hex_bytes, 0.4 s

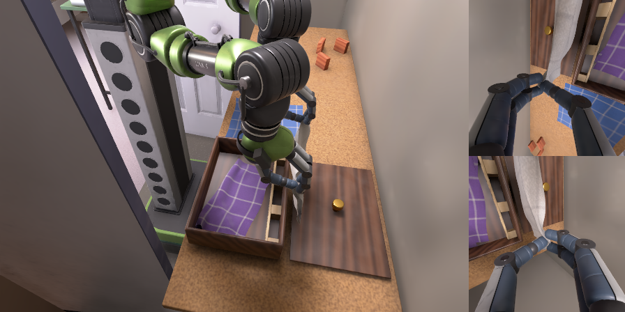R 115 417 310, 56 82 -10, 81 -57 -16, 0, tips 0 -8 143, 12 5 145, -12 5 145. L 151 416 495, 55 83 -11, -81 56 15, 0, tips 0 -2 142, 12 -15 144, -12 -12 146. Base. Camera 1451, 0 74 67, 100 0 0

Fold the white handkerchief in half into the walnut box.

80585B89A83A7F77FBFFF8008008008008008008008008007FD7A98A27E38087F8FFF800800800800800800800800800800800800
